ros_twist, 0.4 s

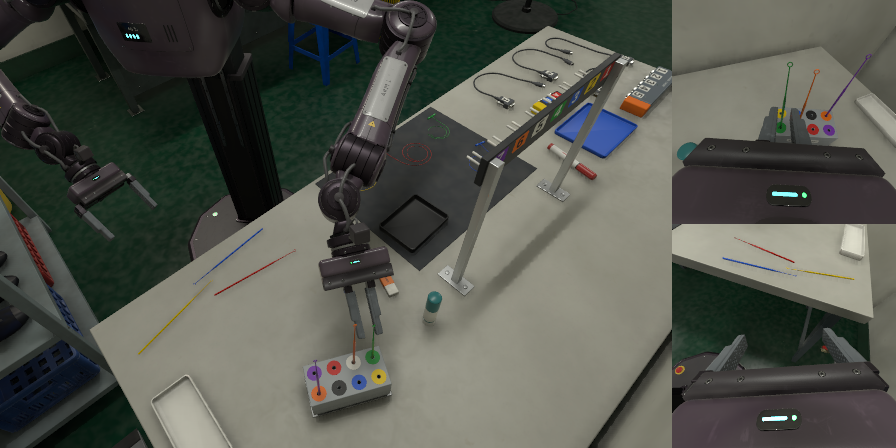R 398 -54 53, 38 70 -61, 92 -34 19, 110. L 622 497 135, 80 32 -51, 37 -93 0, 17. Camera 900 517 772, -60 -13 -79, -15 99 -5

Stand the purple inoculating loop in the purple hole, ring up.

right_twist: {linear: {x: 0.000, y: 0.000, z: 0.000}, angular: {x: 0.00, y: 0.00, z: 0.00}}
right_gripper: {position: 0.110}
left_twist: {linear: {x: 0.015, y: -0.105, z: 0.020}, angular: {x: 0.00, y: 0.00, z: 0.00}}
left_gripper: {position: 0.017}
